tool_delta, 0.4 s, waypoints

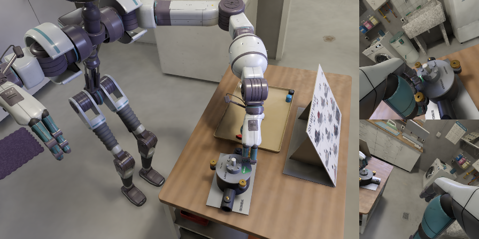R -409 502 490, 0 100 0, 77 0 -64, 119, tips 21 -14 152, 30 130 154, 6 130 155. L 161 874 678, -1 100 0, 8 0 100, 31, tips 22 -32 153, 34 -83 155, 9 -83 154. Base. Camera 1795, -8 69 72, 99 12 0

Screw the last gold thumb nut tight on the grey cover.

R501500500 L500501500500500446499t499499500i500500500m500500500 B500500500
